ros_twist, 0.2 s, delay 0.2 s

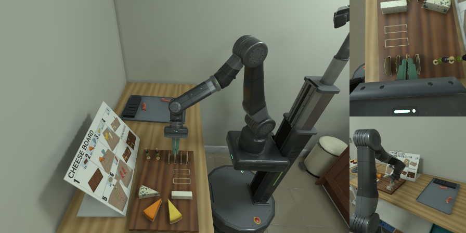R 510 178 78, 1 52 -85, 100 -1 0, 3. Base. Camera 516 774 782, 0 -78 -63, -100 -2 2

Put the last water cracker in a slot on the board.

twist: {linear: {x: 0.000, y: 0.000, z: -0.025}, angular: {x: 0.00, y: 0.00, z: 0.00}}
gripper: {position: 0.006}
cmd_vel: {linear: {x: 0.000, y: 0.000}, angular: {z: 0.00}}
